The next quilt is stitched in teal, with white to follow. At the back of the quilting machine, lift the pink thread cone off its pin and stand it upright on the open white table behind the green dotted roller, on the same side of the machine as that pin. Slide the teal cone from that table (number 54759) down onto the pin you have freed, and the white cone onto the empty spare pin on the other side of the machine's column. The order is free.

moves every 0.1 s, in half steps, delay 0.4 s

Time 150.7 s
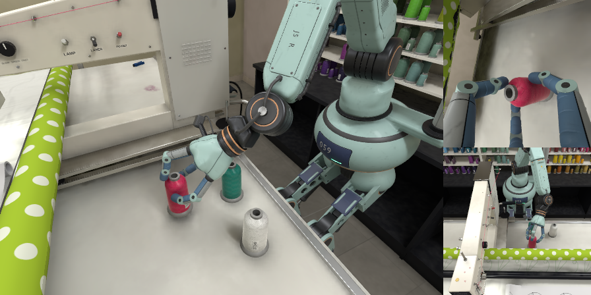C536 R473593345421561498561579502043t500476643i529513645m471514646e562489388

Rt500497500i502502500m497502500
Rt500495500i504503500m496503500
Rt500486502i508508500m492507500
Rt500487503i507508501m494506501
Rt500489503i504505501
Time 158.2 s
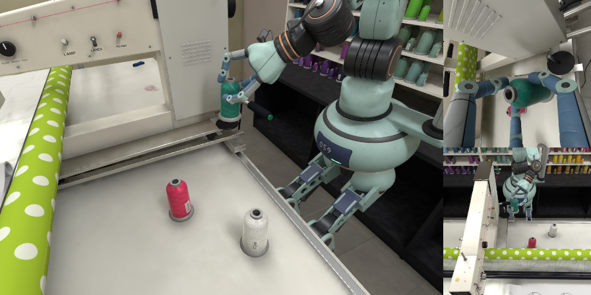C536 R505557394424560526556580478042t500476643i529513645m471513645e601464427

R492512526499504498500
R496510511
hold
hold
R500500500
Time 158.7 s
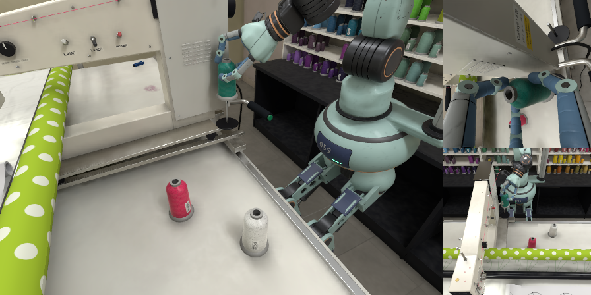C536 R503553410427562530557579475042t500476643i529513645m471514645e608463429

R500504500i480496493
R500508500
R500510500
R500512500m519496494
R500512500t500502500
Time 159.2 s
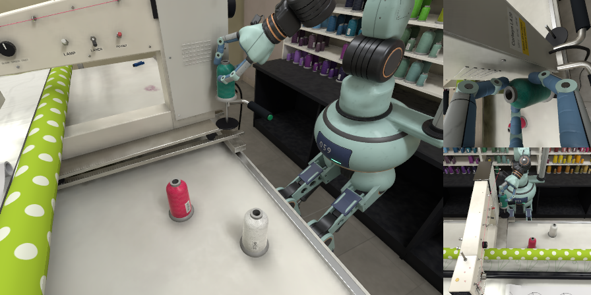C536 R503554411428562530556579474042t500477643i529513645m471514645e607463429

R500510500
R502508499499500498500
hold
hold
R501502502
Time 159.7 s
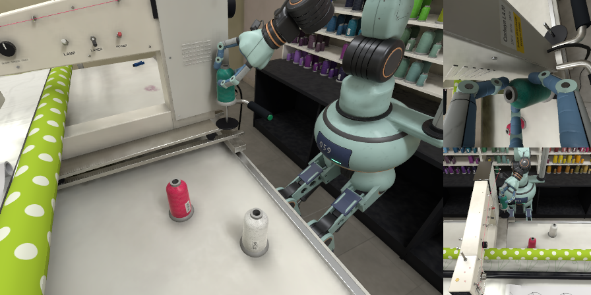C536 R503557411427562530556579475042t500476643i529513645m471514645e605463428

R501518502i480497493
R500536500
R499548498
R500554500t500502499
R501550502m520497494
R501540502
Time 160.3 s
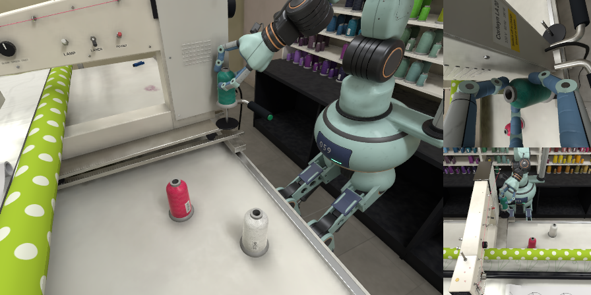C536 R503559411428562530557578474042t500476643i529513645m471514645e604464427

R502526499
R502516499i486496495m514495495
Rt500501500i495499499m505499499
Rt500499500i501500500m499500500
Rt500497500i502502500m497502500
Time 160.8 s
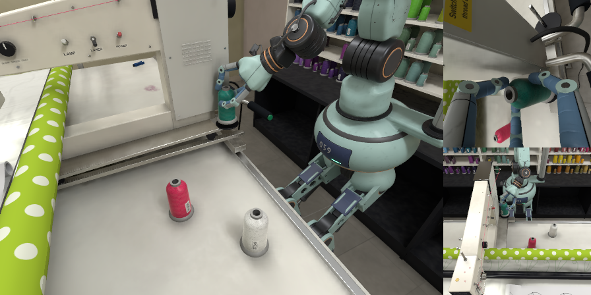C536 R503572411428562530557578474042t500477643i529513645m471514646e594465421

Rt500495500i504503500m496503500
Rt500485502i509508500m491508500
Rt500485503i508508501m493506501
Rt500488503i504505501m497504501
Rt500494501
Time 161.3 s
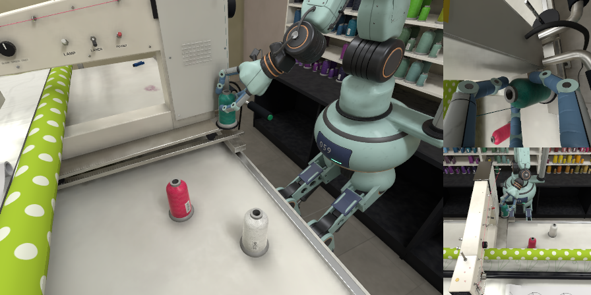C536 R503574411428562530557578474047t500475643i531514646m468515646e592466420

Ri499500500
Rt500498500
hold
hold
R515482490t500493500i506504500m494504500
R533466476
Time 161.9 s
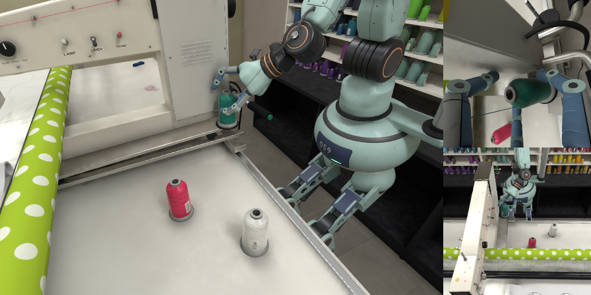C536 R503574411428562530557578474070t500457646i538521646m462521647e592466420

R542470444501496502500t500494500i505503500
R540484417503492501500
R531500401503488501500
R525510395503484501500
R521516395502480504500
R520520393500476504500
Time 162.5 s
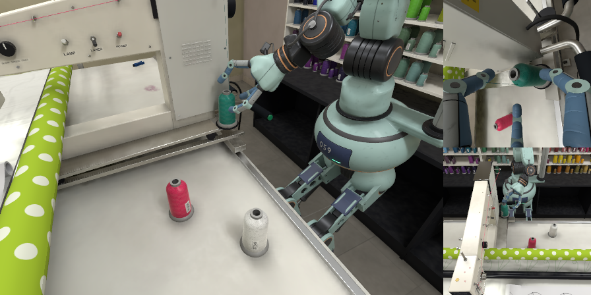C536 R511569400426561528557579477083t500450646i543525646m457525647e596465423

R518524394500476504500
R516524395500476504500
R518526394500476504500
R519526396500476504500
R518526398500476504500
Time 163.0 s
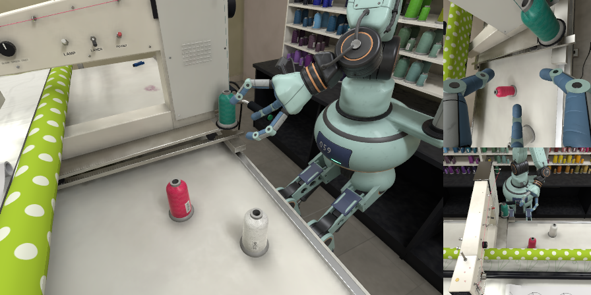C536 R517572374421559517557581487084t500450646i543525646m457525647e590467414

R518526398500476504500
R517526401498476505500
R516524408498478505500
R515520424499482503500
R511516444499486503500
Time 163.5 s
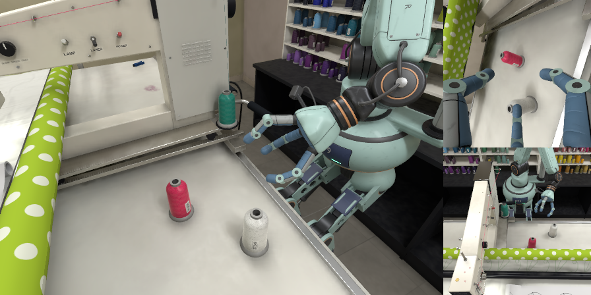C536 R522578345417555501555583500084t500450646i543525646m457525647e585473397

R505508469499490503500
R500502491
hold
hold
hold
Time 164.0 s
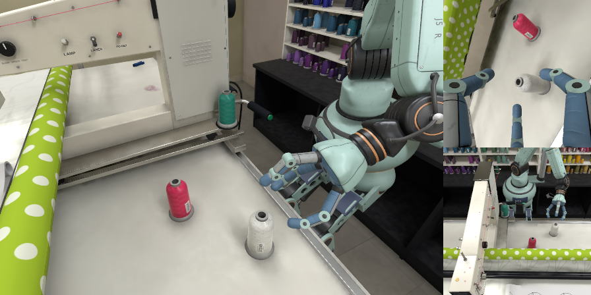C536 R526584324415552486551586508084t500450646i543525646m457525647e585481383

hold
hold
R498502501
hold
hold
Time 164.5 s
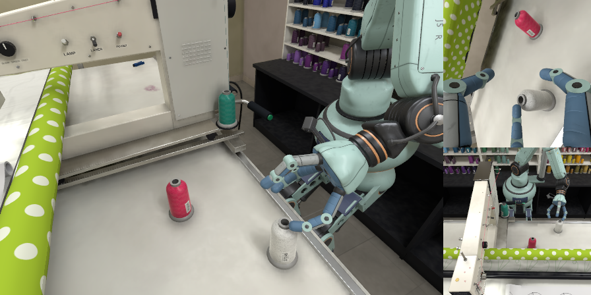C536 R526584324416552486551586508084t500450646i543525646m456525647e585480383

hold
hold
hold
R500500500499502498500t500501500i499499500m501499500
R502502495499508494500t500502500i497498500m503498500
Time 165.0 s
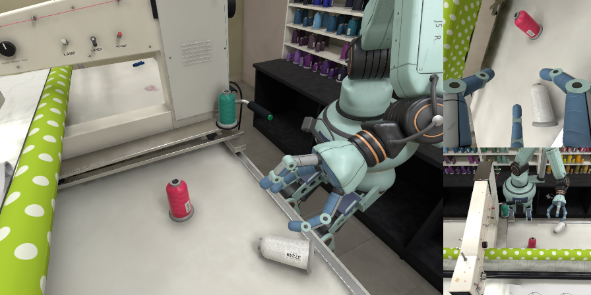C536 R526584324416552486551586508084t500450646i543525646m456525647e584481383

R503504488498516487500t500508499i490495499m510495499
R507508481499522483500t500503500i497498500m503498500
R508510479499526479500t500509499i490494498m511494498
R508510479498528477500t500499501i503502501m498501501
R508510479497528475500
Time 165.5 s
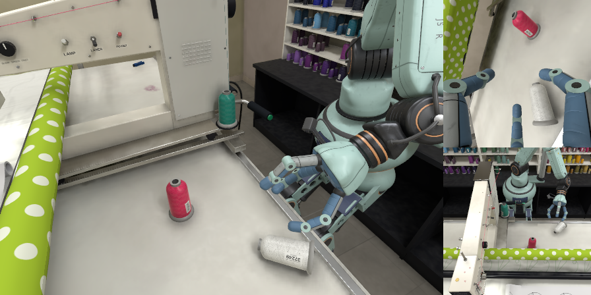C536 R526584323417556491556583504078t500453646i540523646m459523647e585481382

R508508479495528476500
R506508480496526478500t500498500m497502500
R504508480498526477500
R503508483498524477500
R504506485498518481500
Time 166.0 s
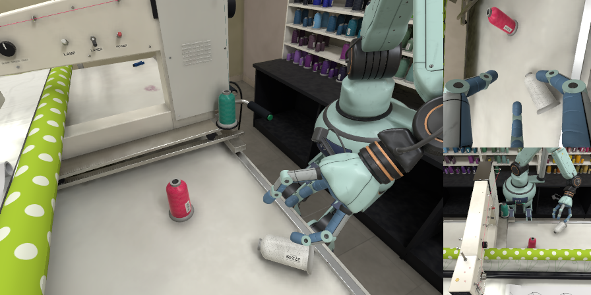C536 R529587318431572509571569486074t500455647i539523647m461522647e584485377

R504504489498512487500
R502502495499508494500
hold
hold
hold
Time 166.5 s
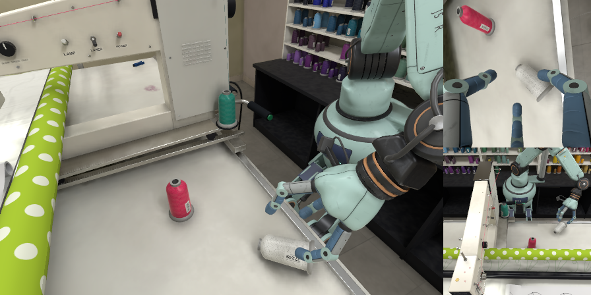C536 R531590314448583519578555471077t500454647i540523647m460523647e581490372

R489518505t500502499i497498499m503498499
R479538508t500506499i492495499m507496499
R474550510500498500500t500502500i498498500m502499500
R474552510t500505500i494496499m506496499
R473552513t500499500i502501500m498501500
R476546509t500499500
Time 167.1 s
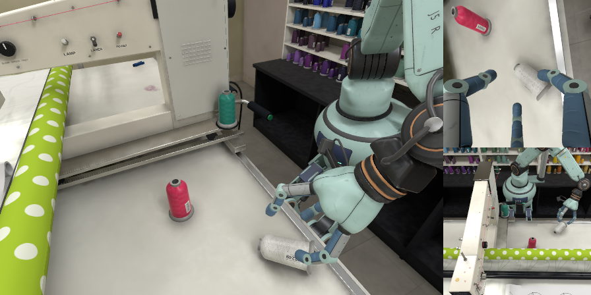C536 R529592315449584520578554469074t500455646i539522647m461523646e579492371

R481536507m497502501
R489524505
hold
R498502501i501501500
hold
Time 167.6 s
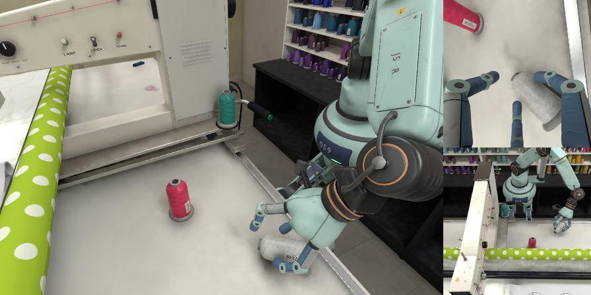C536 R523605317449584520578554470067t500458646i536520646m464521646e575497368

Rt500504500i496498500m504497500
hold
Rt500504500m504497500
Rt500504500i496498500m505498500
Rt500504500i496498500m504498500
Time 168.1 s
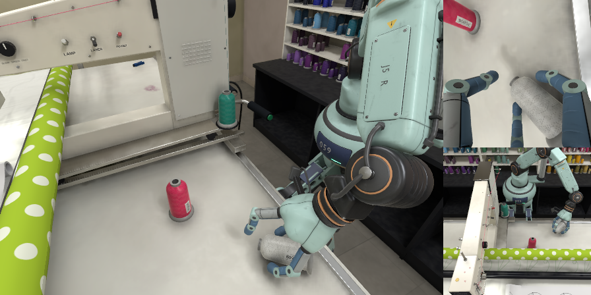C536 R521608318449584519578554470070t500457646i537521646m462522647e574498367

Rt500502500m504498499
Rt500505499i493496498m508496498
Rt500509498i489494497m512493496
Ri489494497
R500500500t500497501i500501501m499502501
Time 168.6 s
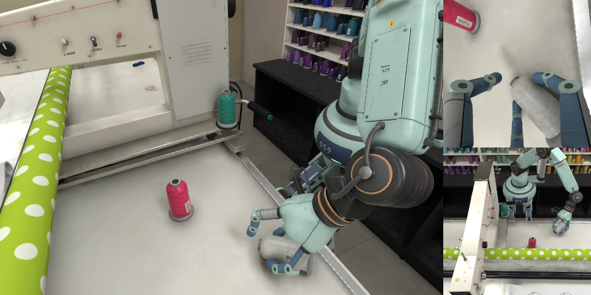C536 R521608318449584519578554470056t500464646i531518646m469518647e574498367

Rt500494502i501503501
Ri501504501m499504501
Rm500503500
hold
Rm501502500
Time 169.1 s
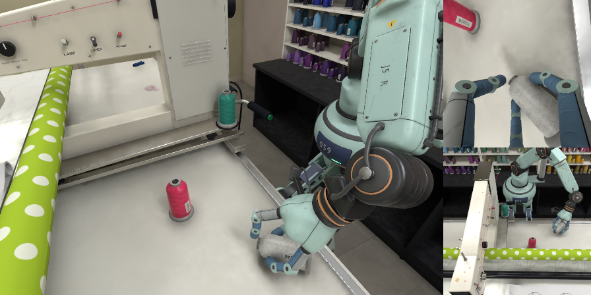C536 R521608318449584519578555470052t500467646i530516647m469516647e574498367

R502500499i499501500m501501500
hold
Rm501500500
hold
Ri499500500m501499500
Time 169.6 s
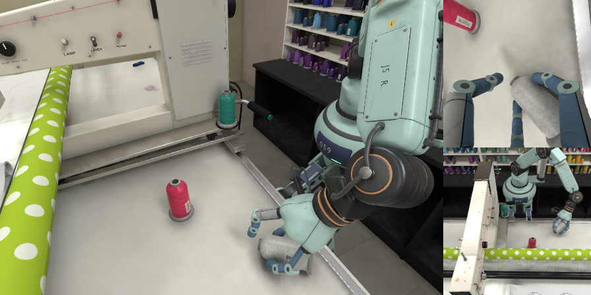C536 R522608318449584519578554470055t500465647i531518647m469519647e574498367

Rt500505500i499499500
Rm500499500
Rt500505500i500499500
Rt500501499i497498499m503498499
Rt500503499i493496498m507496498
hold
Rm507496498
Ri494497498
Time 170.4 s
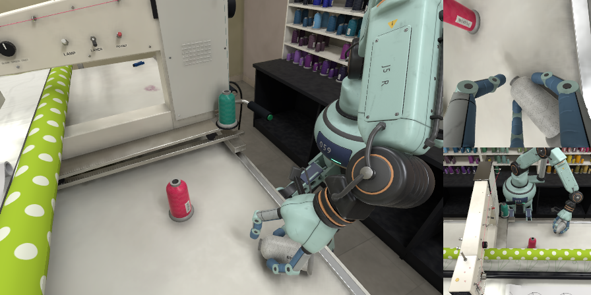C536 R522608318449584519578554470049t500471646i530517647m470517647e574498367

hold
hold
hold
Rm506499499
hold
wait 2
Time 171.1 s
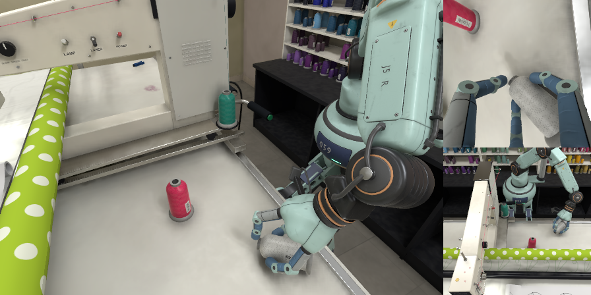C536 R522608318449584519578554470046t500473646i530514646m470515646e574498367

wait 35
R500496500
R498482501
R496468502
R487464506
R477464508
R479464508
R491466504
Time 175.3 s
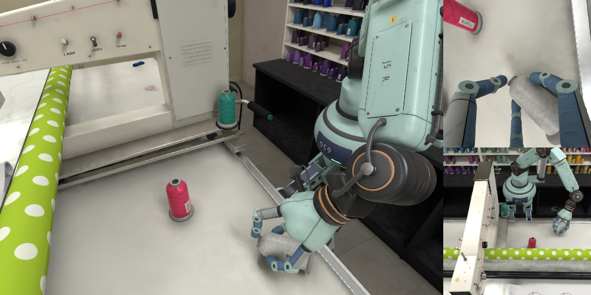C536 R521604318449584519578555470046t500473646i529514646m470515646e574496369

R505474497
R515486495
R513496494
R505498497
Ri494499499
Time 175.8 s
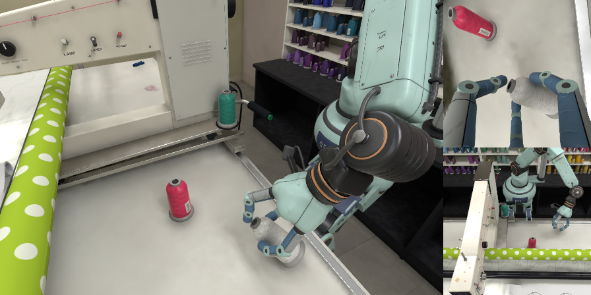C536 R518596319449584519578554470046t500473646i529514646m470515646e575492373

hold
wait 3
R517498494
R534498488
R541500485
R541504485
